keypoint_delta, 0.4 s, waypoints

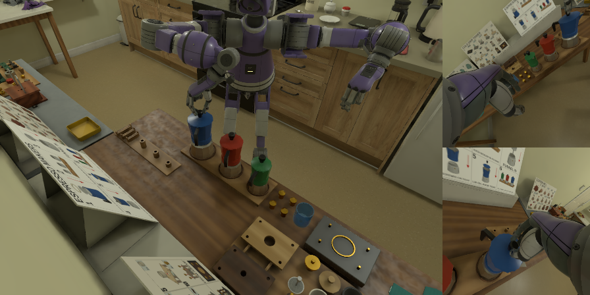R -82 600 819, -2 100 -4, -99 -2 -10, 15, tips 14 31 124, 24 62 126, 5 59 125, -10 43 56. L 441 527 759, 0 100 0, 71 0 70, 34, tips 15 -22 124, 24 -71 125, 6 -72 126, -10 -40 66. Base. Camera 832, 0 70 72, 100 0 0

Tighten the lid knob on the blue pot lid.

R502501497479500495509500515t506521493i497487496m501492496r500500500 L500500499502501504496501498t500501500i500500500r500500499 B500500500
